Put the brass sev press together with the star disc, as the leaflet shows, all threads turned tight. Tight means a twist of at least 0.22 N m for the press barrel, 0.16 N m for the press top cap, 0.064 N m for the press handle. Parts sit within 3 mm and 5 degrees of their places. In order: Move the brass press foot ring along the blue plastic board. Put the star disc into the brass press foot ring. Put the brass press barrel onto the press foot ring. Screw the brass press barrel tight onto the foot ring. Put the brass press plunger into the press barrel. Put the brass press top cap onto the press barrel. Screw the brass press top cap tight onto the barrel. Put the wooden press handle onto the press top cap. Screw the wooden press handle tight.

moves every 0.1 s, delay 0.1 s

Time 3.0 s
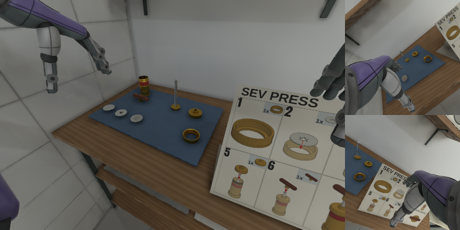C536 R551524288500600500554500584096t515488623i521606624m504606625r487607622e598494225 L452527322500600500446500416096t515512623i521394624m504394625r487393622e382506260

hold
R500498500 L500498500
R500492499e501500505 L500493500e499494500
R499485499e501497508 L500486499e498488501
R499479500501500500500e500491507 L500479499501500500500e498482501
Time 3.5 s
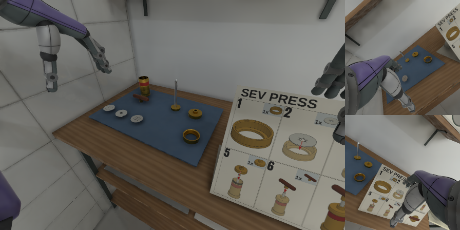C536 R551523288500600500554500584096t515488623i521606624m504606625r487607622e599496227 L452527323500600500446500416096t515512623i521394624m504394625r487393622e383506261

R500474500e498486505 L499474500e498479502
R500470499e497482503 L499470500e499477503
R500473499500500499500e497481501 L500473500500500499500e499478503
R500478500e497481500 L500477499e498480502
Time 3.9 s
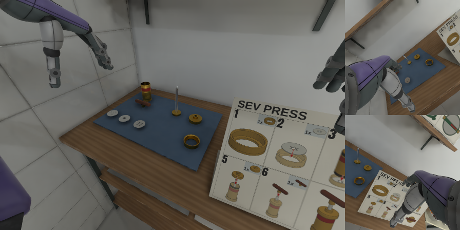C536 R553521290500600501554499584096t515488623i521606624m504606625r487607622e599499230 L453525325501600501446501416096t515512623i521394624m504394625r487393622e383507264

R499479500e498481498 L500479499e498480502
R499477500e497480497 L500478499e498479502
R500480499501500500500e498482497 L500481500e498480502
R500479499e498481496 L499479500501500500500e497480502
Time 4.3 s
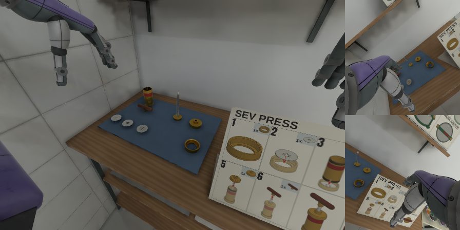C536 R554522293501600502554498584096t515488623i521606624m504606625r487607622e600500232 L455525327501600501446501416096t515512623i521394624m504394625r487393622e384508268

R500478500e497480495 L500478500e497479502
R500479500e496480495 L500478500e497479503
R500482500e496481494 L500481500e497480504
R500483501e495482493 L500482500e497480505
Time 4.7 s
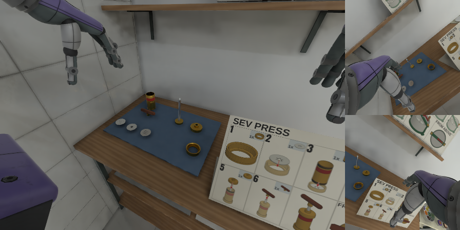C536 R557524297501600502554498584096t515488623i521606624m504606625r487607622e601502234 L458527332501600502446502416096t515512623i521394624m504394625r487393622e386510274

R501486502499500500500e495483492 L501486501499500500500e497481506
R501495502499500501500e496491495 L502494502e498487506
R502502502499500501500e499500499 L502501503499500501500
R502504502
